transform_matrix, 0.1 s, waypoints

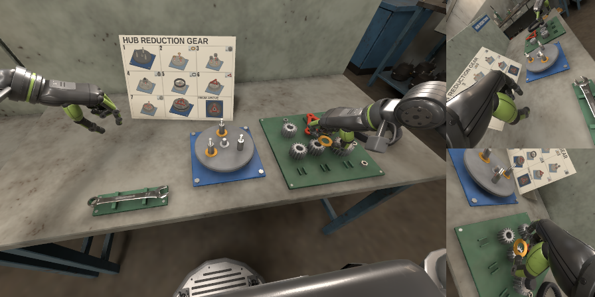R 393 -355 102, 10 -15 -98, 83 56 0, 21, tips 16 22 106, 17 71 107, 6 44 64, -10 42 58, -21 41 52. L 481 224 172, 6 -16 -98, -35 92 -17, 17, tips 15 -24 124, 15 -69 125, 6 -44 75, -10 -40 66, -22 -39 60. Base. Head -9 50. Camera 97 -13 488, 63 -10 -77, -16 -99 0
right matrix: -0.550 0.829 0.100 0.393 0.815 0.559 -0.150 -0.355 -0.180 -0.001 -0.984 0.102; gripper: 0.021; thumb: 0.016 0.022 0.106; index: 0.017 0.071 0.107; middle: 0.006 0.044 0.064; ring: -0.010 0.042 0.058; little: -0.021 0.041 0.052
left matrix: -0.936 -0.346 0.061 0.481 -0.352 0.922 -0.162 0.224 0.000 -0.173 -0.985 0.172; gripper: 0.017; thumb: 0.015 -0.024 0.124; index: 0.015 -0.069 0.125; middle: 0.006 -0.044 0.075; ring: -0.010 -0.040 0.066; little: -0.022 -0.039 0.060
base: 0.000 0.000 0.000
head: -0.157 0.874

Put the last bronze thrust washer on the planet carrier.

right matrix: -0.537 0.843 0.036 0.417 0.841 0.539 -0.057 -0.270 -0.067 0.000 -0.998 0.113; gripper: 0.007; thumb: 0.016 0.023 0.105; index: 0.018 0.067 0.106; middle: 0.006 0.044 0.066; ring: -0.010 0.041 0.058; little: -0.021 0.041 0.053
left matrix: -0.935 -0.351 0.059 0.481 -0.356 0.922 -0.154 0.224 0.000 -0.164 -0.986 0.172; little: -0.021 -0.039 0.059
head: -0.149 0.871
